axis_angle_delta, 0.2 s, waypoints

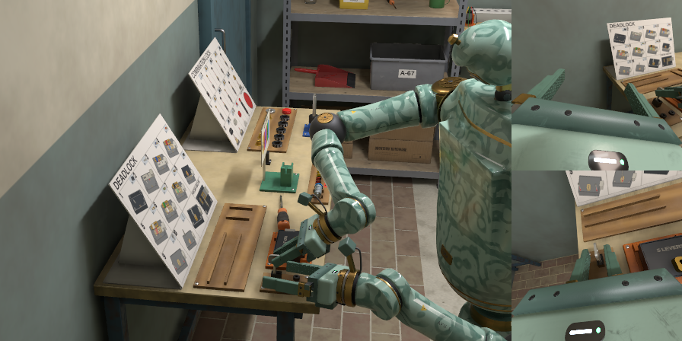R 538 -47 69, 75 -24 -62, -31 -95 0, 26. L 579 178 178, 83 -56 -7, -55 -78 -30, 110. Base. Camera 812 1299 966, -15 -89 -44, -99 17 -1

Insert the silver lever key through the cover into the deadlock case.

right position: 0.4 -0.1 -0.4; rotation: 0.75 -0.15 0.65 0.1
left position: 0.0 0.0 0.0
base: 0.0 0.0 0.0
